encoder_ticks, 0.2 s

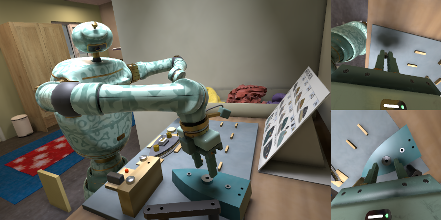R joints 110 28 -105 54 -100 92 -64, 680 -239 906, 8 15 -99, 87 -50 0, 44. L joints 109 58 -101 131 119 -100 13, 403 226 870, -1 0 -100, 100 -1 -1, 10. Torso joints 225. Base. Camera 824 -658 1226, -48 82 -31, 88 46 -13
3303,2367,859,2659,914,3092,1323,44,3283,2704,895,3534,3402,912,2196,10,225,0,0,2048

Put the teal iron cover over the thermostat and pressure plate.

3303,2368,859,2661,914,3092,1323,44,3306,2568,908,3470,3443,913,2264,8,225,0,0,2048
